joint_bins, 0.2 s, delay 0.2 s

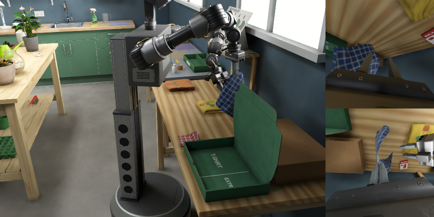R joints 120 6 -105 97 -72 20 146, 519 -31 1151, 13 5 -99, -59 81 -4, 2. L joints 93 30 -110 131 -48 -42 138, 485 89 993, 50 -40 -77, 62 78 0, 41. Torso joints 798. Base. Camera 459 -1657 1658, -19 89 -41, 98 20 -2

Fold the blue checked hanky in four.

128 128 128 128 128 128 128 0 132 116 127 123 118 129 151 95 128 128 128 128
